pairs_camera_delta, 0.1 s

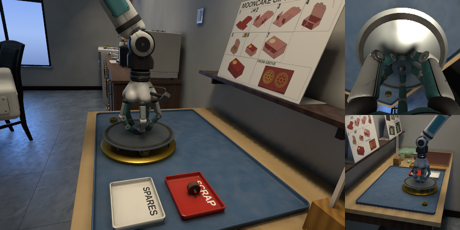R -106 36 664, -7 94 34, -100 -7 -2, 41, tips 0 -29 146, 26 -8 146, 16 22 146, -17 24 146, -29 -9 146. Camera 342, 7 -94 -34

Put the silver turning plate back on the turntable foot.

position x=+0 y=+1 z=+0 grip=-14 thumb thumb_x=+0 thumb_y=+6 thumb_z=-2 index index_x=-8 index_y=+3 index_z=-3 middle middle_x=-5 middle_y=-6 middle_z=-3 ring ring_x=+5 ring_y=-8 ring_z=-3 little little_x=+9 little_y=+4 little_z=-3
